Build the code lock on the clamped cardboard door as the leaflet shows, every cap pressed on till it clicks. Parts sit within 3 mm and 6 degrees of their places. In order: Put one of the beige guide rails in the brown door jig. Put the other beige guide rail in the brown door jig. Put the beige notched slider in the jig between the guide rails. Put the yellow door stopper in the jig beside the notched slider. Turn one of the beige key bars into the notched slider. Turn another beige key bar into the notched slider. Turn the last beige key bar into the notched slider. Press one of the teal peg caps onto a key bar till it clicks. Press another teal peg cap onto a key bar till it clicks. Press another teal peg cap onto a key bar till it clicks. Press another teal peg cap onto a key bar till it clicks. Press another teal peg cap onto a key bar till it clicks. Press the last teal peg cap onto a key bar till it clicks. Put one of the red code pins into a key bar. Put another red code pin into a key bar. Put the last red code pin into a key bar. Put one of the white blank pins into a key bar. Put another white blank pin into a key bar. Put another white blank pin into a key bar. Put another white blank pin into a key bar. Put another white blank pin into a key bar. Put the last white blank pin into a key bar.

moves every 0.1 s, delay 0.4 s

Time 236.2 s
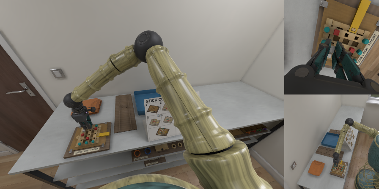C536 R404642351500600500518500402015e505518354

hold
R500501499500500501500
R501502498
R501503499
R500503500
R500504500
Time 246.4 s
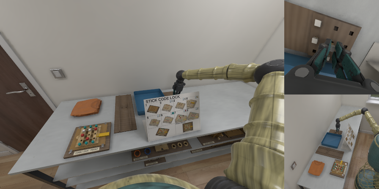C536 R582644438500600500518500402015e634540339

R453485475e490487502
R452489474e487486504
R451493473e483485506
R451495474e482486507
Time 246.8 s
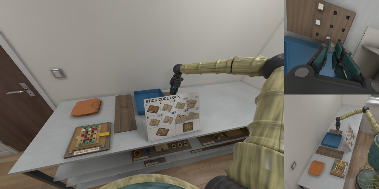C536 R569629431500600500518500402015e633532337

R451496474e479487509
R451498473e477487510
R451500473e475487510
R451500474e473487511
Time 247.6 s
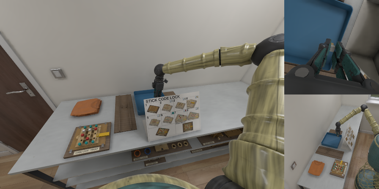C536 R528623409501600500518500402015e617519342

R451499474e464489510
R452500474e462489509
R451500474e461490509
R452500474e460491508
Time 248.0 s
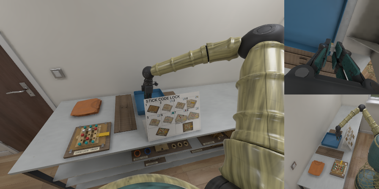C536 R507623398501600500518500402015e603513347

R452500473e459492506
R452499474e458493505
R452499474e457494504
R452500474e456494503
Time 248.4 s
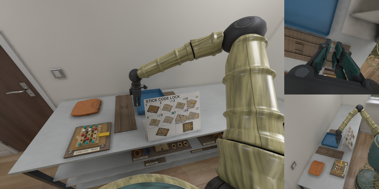C536 R486623386501600500518500402015e586508352

R451500474e455496502
R451500474e455497500
R452500473e455498499
R452499474e455499497
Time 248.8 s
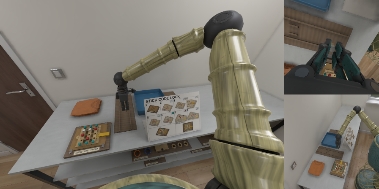C536 R466623375501600500518500402015e567504354

R452500474e455500496
R452503473e454502495
R453506474e453504495
R454510475e454507494
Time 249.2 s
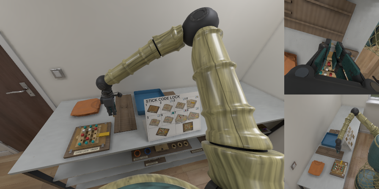C536 R445623364501600500518500402015e546503354

R457516477e455511494
R462521479e458514495
R473525485501499501500e467515498
R484526491
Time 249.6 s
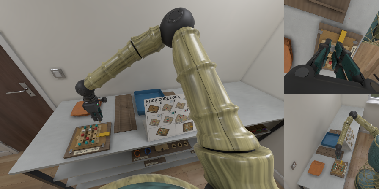C536 R424624353501600500518500402015e526504352

R493523496500500501500
R498519499
R500512500
R500507500
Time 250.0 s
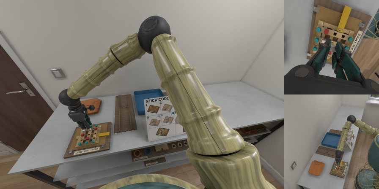C536 R408633344501600501519500402015e508509350

hold
hold
hold
hold
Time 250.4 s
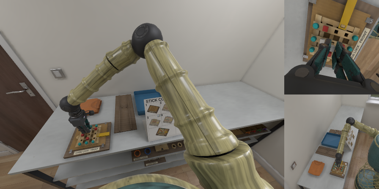C536 R406641343500600501519500402015e503513350

hold
R501501500
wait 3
R500500499499500500500
R500501498498500500500
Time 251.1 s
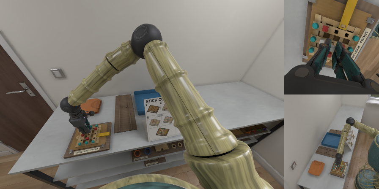C536 R406642343500600501519501402015e502513350

R500502499
R499503500
R499503500
R500504500
R500506500
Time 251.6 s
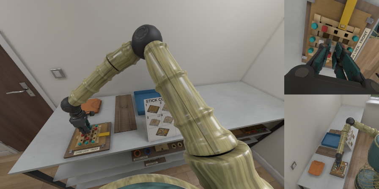C536 R406642343500600499519499402015e503514351

R500508500e498506503
R500507499
R500504499
R500503500
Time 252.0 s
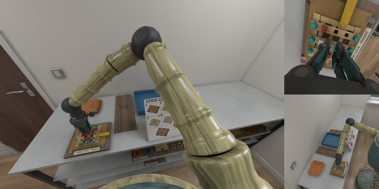C536 R406644343500600499519499402015e502515352

R500503500
R500505500
R500507500
R500506500
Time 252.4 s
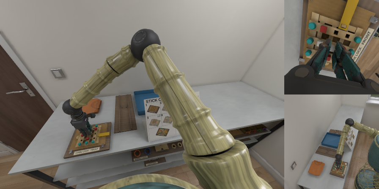C536 R406647342500600499519499402015e501517352

R500504500
hold
hold
R500502500500501500510
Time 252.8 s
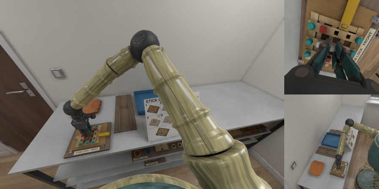C536 R406649343500600499519499402015e501518352

R500502500500501500503
R500502500500500500500
hold
hold
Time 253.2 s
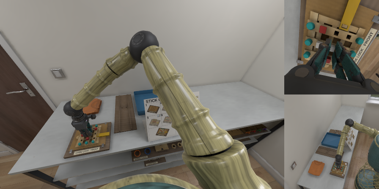C536 R406649343500600499519499402015e500518352

hold
R500499500
hold
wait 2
R500492500
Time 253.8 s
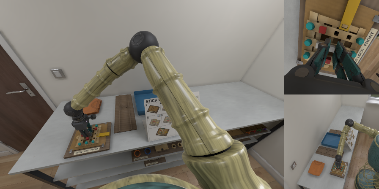C536 R406650343500600499518499402018e500519352

R502482500500500500505
R509475504e518488501
R518474509
R530478518
R541484524e544488508
R546490526e547493510
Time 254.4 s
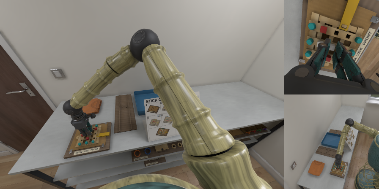C536 R406646343500600499518499402022e502516352

R548495528e547495509
R548499528e546497507
R548499527e545498506
R548499527e545499505
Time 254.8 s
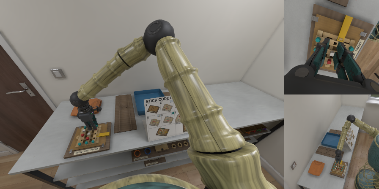C536 R418637350500600499518499402023e517510354

R548499528e545500503
R548501527e544502502
R548500527501500499500e545503501
R547500527e544504499
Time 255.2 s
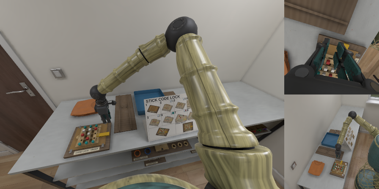C536 R439635361500600499518499402023e537509357

R548500528e544505497
R547500527e543505496
R548500527e542505495
R548499527e542506494
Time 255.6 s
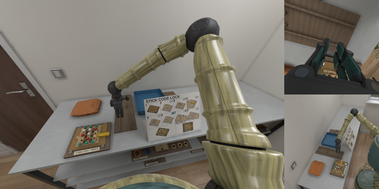C536 R460635373500600499518499402023e558509358

R547499527e540508493
R548500528e539509492
R548501528e538509491
R548500527e536509490
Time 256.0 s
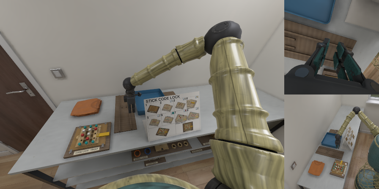C536 R481635385500600499518499402023e577512357

R548499527e534510490
R547499527e532510489
R547500527e530510489
R547500527e529512490
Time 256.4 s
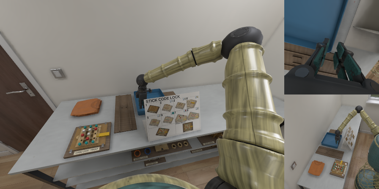C536 R502636397500600499518499402023e595516353

R548500527e527512490
R548500527e525512490
R547499527e522512491
R547499527501501499500e519511492
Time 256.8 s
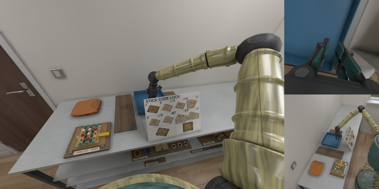C536 R523635409500600499518499402023e609521349

R547501527e518512493
R545502526
R542505524
R535510520
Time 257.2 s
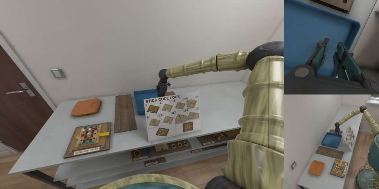C536 R543635420500600499518499402023e621527344

R526514515
R515516509e503512503
R506516504
R501512501
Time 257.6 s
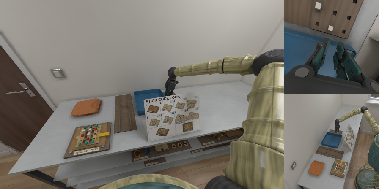C536 R563637432500600499518499402023e627532342

R499507499
hold
hold
hold
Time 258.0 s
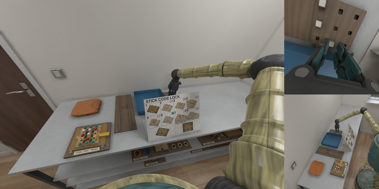C536 R571644436500600499518499402023e629537343

hold
hold
R498499500
hold
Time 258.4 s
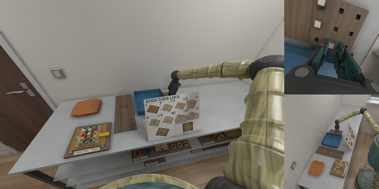C536 R571646436500600500518500402023e628537343

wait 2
R500502499500499500500
R500505499
R500508500
R500509500
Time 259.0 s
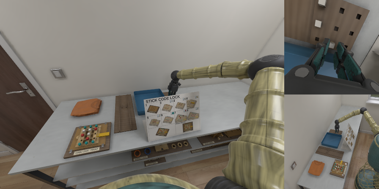C536 R571646436500600500518500402023e628537344

R499509500
R499507499
R499504499
R500502500501500501500
